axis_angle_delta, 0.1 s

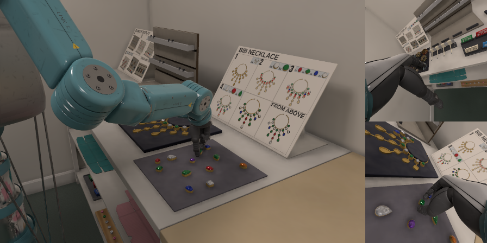R 373 -474 15, 0 0 -100, 99 15 0, 13, tips 15 27 124, 15 67 126, 7 43 74. L 372 283 238, 0 0 -100, -100 0 0, 96, tips 15 12 123, 21 -106 124, 4 -106 125. Base. Camera -297 -807 418, 80 47 -39, 51 -86 0

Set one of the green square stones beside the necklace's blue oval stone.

right position: -0.1 0.0 -0.2; rotation: -0.13 0.98 0.14 0.1; gripper: 0.9; thumb: 0.0 0.5 0.0; index: 0.0 -0.6 0.0; middle: 0.0 0.0 0.0
left position: 0.0 0.0 0.0
